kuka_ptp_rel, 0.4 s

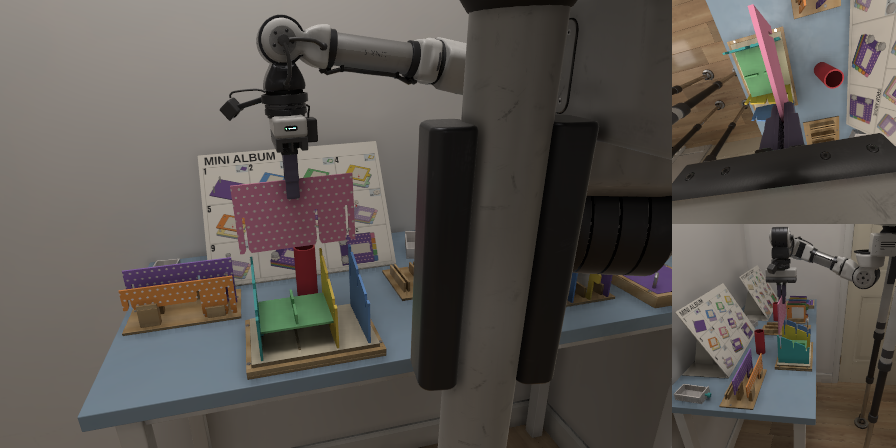R joints 15 106 -74 111 -69 99 1, 555 298 255, 1 0 -100, 99 15 1, 3. Torso joints 620. Base. Camera -126 257 443, 94 -4 -34, -6 -100 -5

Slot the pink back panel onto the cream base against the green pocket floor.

PTP_REL {A1 0.05, A2 -0.14, A3 -0.29, A4 0.57, A5 0.00, A6 -0.06, A7 0.36}
GRIP(0.0)
